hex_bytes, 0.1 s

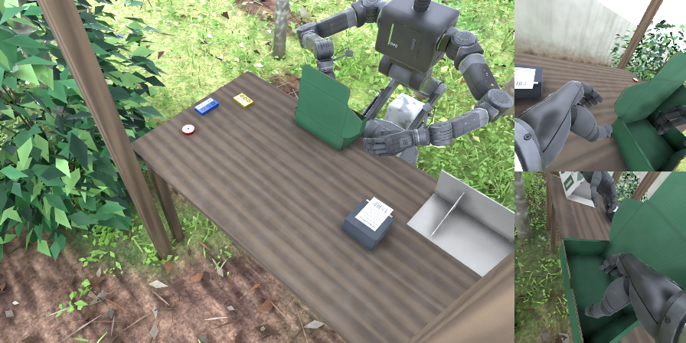R 310 996 1190, 15 99 -2, 7 -3 -100, 83, tips 15 -2 124, 21 95 125, 4 96 125, -12 96 122, -27 95 107. L 419 947 939, -59 51 63, 76 9 64, 54, tips 15 -15 124, 21 -83 125, 4 -84 125, -12 -84 122, -27 -86 110. Base. Camera 1898, -1 77 64, 100 1 0

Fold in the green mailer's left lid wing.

7DA81C8EB8008008002268008008008008008008008008008008008008008008007FA71983481E8217D368980080080080080080080080E800800800800800800800800800800
